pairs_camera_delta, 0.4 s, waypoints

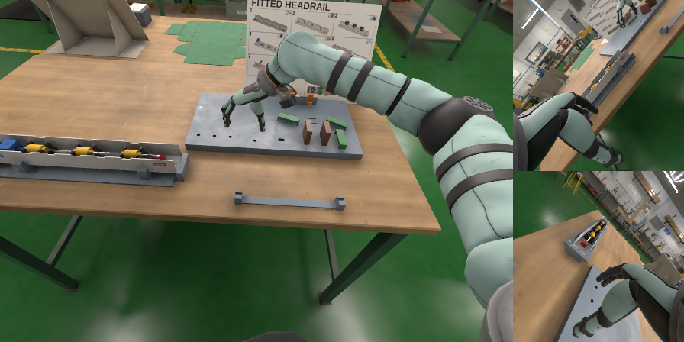R -29 -113 597, -5 65 76, -98 -18 9, 74, tips 12 -4 104, 20 82 105, 5 82 105. L -445 87 339, -4 65 76, -13 75 -65, 48, tips 13 2 104, 12 -80 105, 5 -36 62. Base. Head -18 42. Camera 466, 4 -65 -76

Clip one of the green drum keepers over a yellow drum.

R: position x=+139 y=-40 z=+42 rotation rx=-0.5 ry=+8.0 rz=+8.7 thumb thumb_x=+0 thumb_y=+0 thumb_z=+0 index index_x=+0 index_y=+0 index_z=+0 middle middle_x=+0 middle_y=+0 middle_z=+0 | L: position x=+0 y=+0 z=+0 grip=-1 thumb thumb_x=+0 thumb_y=+0 thumb_z=+0 index index_x=+0 index_y=+0 index_z=-1 middle middle_x=+0 middle_y=+0 middle_z=-1 | base forward=+0 left=+0 turn_left=+0.0
